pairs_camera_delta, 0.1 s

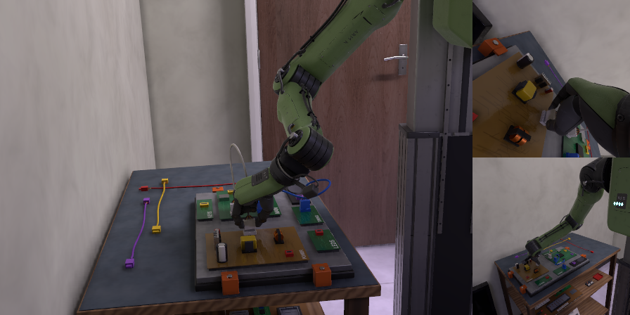R 32 140 1090, -3 77 63, -100 -3 0, 7, tips 10 34 124, 15 66 125, 7 45 62, -11 43 56. Base. Camera 1271, -5 -96 -27

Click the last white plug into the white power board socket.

position x=+1 y=+5 z=+3 rotation rx=-0.9 ry=+1.0 rz=+0.2 grip=-7 thumb thumb_x=+10 thumb_y=+39 thumb_z=-20 index index_x=+8 index_y=-40 index_z=-21 middle middle_x=+0 middle_y=+0 middle_z=+0 ring ring_x=+1 ring_y=+0 ring_z=+0 | base forward=+0 left=+0 turn_left=+0.0
